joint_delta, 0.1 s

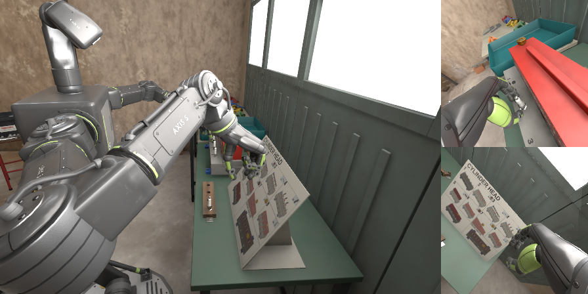R joints 103 81 -77 125 81 -84 44, 411 -325 1136, -1 0 -100, 100 1 -1, 25, tips 15 27 124, 24 67 126, 6 67 125, -10 40 66, -21 39 60. L joints 91 55 -109 89 50 -75 126, 573 412 927, 26 -7 -96, -26 -97 0, 28, tips 15 -27 124, 23 -69 125, 6 -69 125, -10 -40 66, -21 -39 60. Torso joints 448. Base. Camera 204 -732 1403, 32 86 -40, 94 -34 3

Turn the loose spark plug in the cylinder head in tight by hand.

R502498501499502497500501t500500500i500500500m500501500r500500500l500500500 L501487500464511515480502t500502500i500499500m500500500r500500500l500500499 T499 B500500500
